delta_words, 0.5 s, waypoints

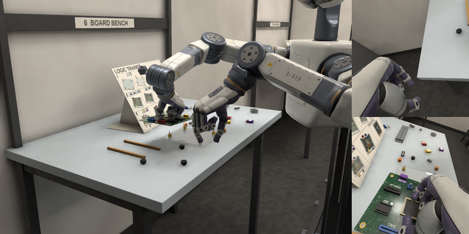R -42 331 1157, -27 93 24, 67 1 74, 19, tips 17 23 107, 17 69 108, 6 45 63, -10 43 56, -22 41 51. L 81 272 783, 0 100 0, 100 0 3, 13, tips 15 -27 124, 15 -67 126, 7 -43 74, -10 -41 66, -22 -39 59. Base. Camera 433, 0 27 96, 100 0 0

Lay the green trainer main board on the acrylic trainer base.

R right 35 up 1 away 18 tipaway 1 cw 35 close 15t500509496i502489495m500500500r500500500l500500501 L right 0 close 1t500500500i499500500m500501499r500500500l500500500 B500500500
